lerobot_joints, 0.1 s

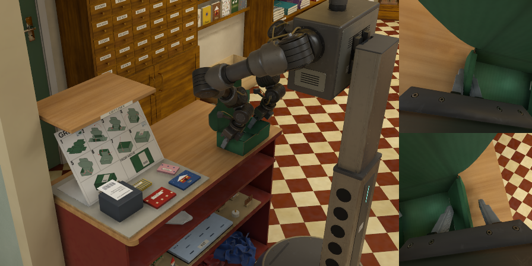R joints 67 8 -127 102 -58 -58 6, 422 -108 47, 47 -1 -88, -2 -100 0, 60. L joints 64 11 -122 95 -48 -54 -14, 446 100 22, 44 -1 -90, -2 -100 0, 9. Torso joints 907. Base. Camera -654 1751 1213, 52 -69 -50, -80 -60 0
{"right_j1.pos": 67.4, "right_j2.pos": 8.0, "right_j3.pos": -126.8, "right_j4.pos": 102.5, "right_j5.pos": -57.9, "right_j6.pos": -57.9, "right_j7.pos": 5.8, "right_grip.pos": 54, "left_j1.pos": 63.6, "left_j2.pos": 11.4, "left_j3.pos": -121.7, "left_j4.pos": 94.6, "left_j5.pos": -47.6, "left_j6.pos": -54.0, "left_j7.pos": -14.2, "left_grip.pos": 9, "t1.pos": 906.5, "forward.pos": 0.0, "left.pos": 0.0, "turn_left.pos": 0.0}

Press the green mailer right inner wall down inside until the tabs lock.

{"right_j1.pos": 65.5, "right_j2.pos": 9.9, "right_j3.pos": -126.0, "right_j4.pos": 98.7, "right_j5.pos": -50.7, "right_j6.pos": -57.6, "right_j7.pos": -4.2, "right_grip.pos": 54, "left_j1.pos": 63.2, "left_j2.pos": 11.2, "left_j3.pos": -123.3, "left_j4.pos": 94.5, "left_j5.pos": -44.6, "left_j6.pos": -56.3, "left_j7.pos": -15.7, "left_grip.pos": 8, "t1.pos": 906.0, "forward.pos": 0.0, "left.pos": 0.0, "turn_left.pos": 0.0}
